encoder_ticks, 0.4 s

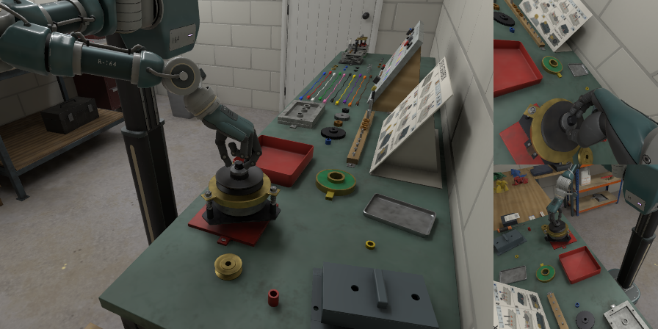R joints 79 90 -99 128 61 -40 27, 419 -274 164, -1 0 -100, 92 38 -1, 25, tips 15 27 124, 24 67 126, 6 67 126, -10 40 66, -22 39 60. Torso joints 822. Base. Camera 713 -849 534, -37 78 -51, 91 42 -2
2944,3066,918,3501,2738,1593,2354,25,15,27,124,24,67,126,6,67,126,-10,40,66,-22,39,60,822,0,0,2048

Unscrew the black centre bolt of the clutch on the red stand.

2957,2980,881,3584,2444,1284,3005,23,15,28,124,24,65,126,6,65,126,-10,40,66,-21,39,60,824,0,0,2048
